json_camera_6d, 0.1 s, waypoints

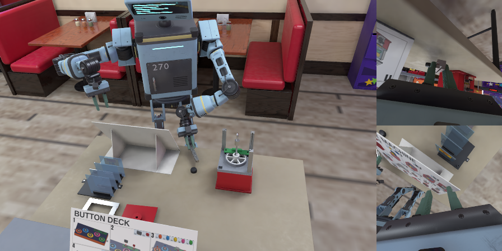R -433 -95 1412, 14 88 46, -84 35 -43, 36. L 17 123 1598, 23 95 -22, 96 -19 20, 18. Base. Camera 1074, -5 -81 -58
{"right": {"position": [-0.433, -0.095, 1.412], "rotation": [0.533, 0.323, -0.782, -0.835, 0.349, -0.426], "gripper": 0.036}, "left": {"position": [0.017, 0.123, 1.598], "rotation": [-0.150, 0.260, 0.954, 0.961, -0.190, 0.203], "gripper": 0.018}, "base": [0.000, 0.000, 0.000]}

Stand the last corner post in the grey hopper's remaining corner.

{"right": {"position": [-0.433, -0.094, 1.412], "rotation": [0.534, 0.323, -0.782, -0.835, 0.349, -0.426], "gripper": 0.036}, "left": {"position": [0.014, 0.066, 1.557], "rotation": [-0.425, 0.269, 0.865, 0.879, -0.105, 0.464], "gripper": 0.000}, "base": [0.000, 0.000, 0.000]}
